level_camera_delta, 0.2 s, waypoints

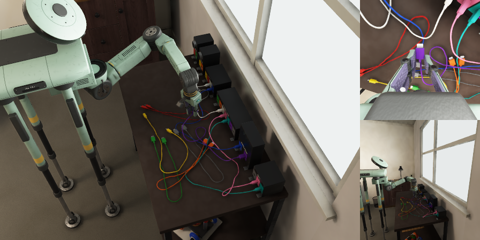R 24 1389 1200, 7 99 8, 70 0 -72, 19. Base. Camera 1483, -2 77 64, 100 3 0

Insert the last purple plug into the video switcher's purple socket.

R538501471499529499481 B500500500
